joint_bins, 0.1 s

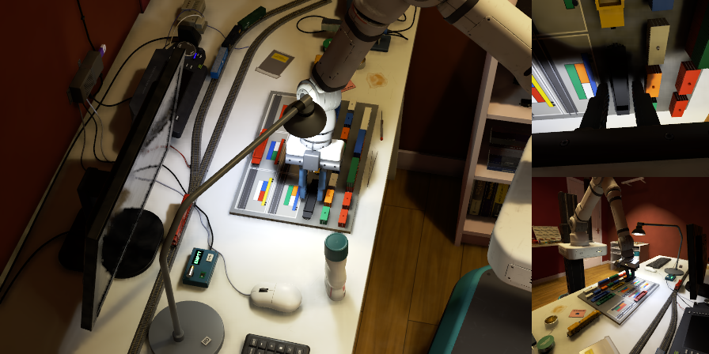R joints -6 48 109 37 31 50, 545 117 31, -7 31 -95, -98 -21 0, 26. Torso joints 417. Base. Camera 68 1209 1421, 31 -59 -75, -90 -43 -4

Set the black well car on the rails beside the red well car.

128 128 128 128 128 128 59 128 128 128 128
